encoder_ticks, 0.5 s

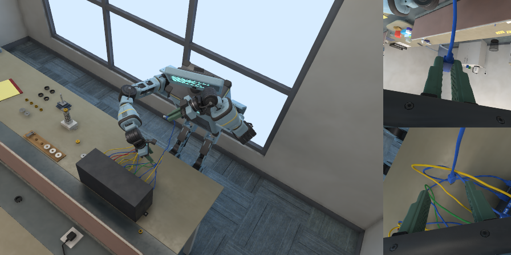R joints 131 14 -102 69 131 -81 100, 536 -4 218, -30 34 -89, 76 65 -1, 50. L joints 152 33 -66 78 106 -81 9, 548 109 624, 53 -61 -60, 76 66 0, 13. Torso joints 380. Base. Camera 1344 619 1568, -62 -30 -72, -55 83 12
3536,2207,883,2838,3537,1132,3180,50,3772,2422,1292,2932,3250,1129,2148,13,380,0,0,2048

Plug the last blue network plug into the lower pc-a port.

3465,2266,933,2885,3613,1230,3237,50,3737,2328,1322,2929,3253,1231,2135,0,379,0,0,2048
